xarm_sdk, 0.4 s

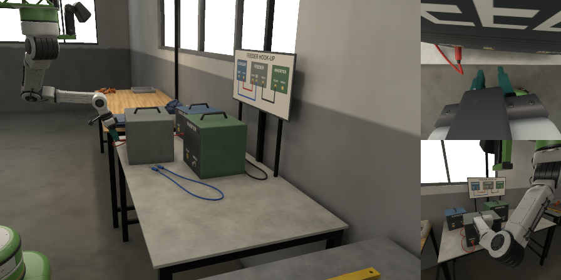R 625 232 101, 32 5 -95, 18 -98 1, 31. Base. Camera 492 -1631 655, 34 89 -29, 94 -35 3
arm.set_servo_cartesian([624.8, 231.6, 101.0, 179.3, -18.8, 10.5])
arm.set_gripper_position(284)
base.move(0.0, 0.0, 0.0)

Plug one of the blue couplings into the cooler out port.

arm.set_servo_cartesian([604.2, 136.9, 107.3, 178.0, -17.4, 25.9])
